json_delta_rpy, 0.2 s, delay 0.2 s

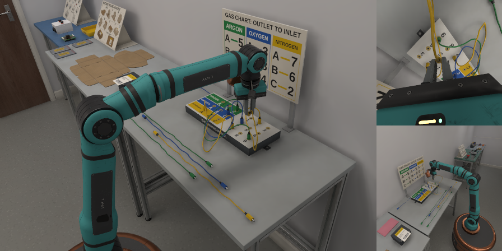R 742 -56 1037, 4 5 -100, -90 44 -1, 13. Base. Camera 20 -823 1717, 41 71 -57, 83 -55 -8

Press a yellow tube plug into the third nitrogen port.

{"arm": {"position": {"x": -3.6, "y": 43.8, "z": -1.7}, "rotation": {"roll": -7.3, "pitch": 1.6, "yaw": 8.4}, "grip": 0.00}}
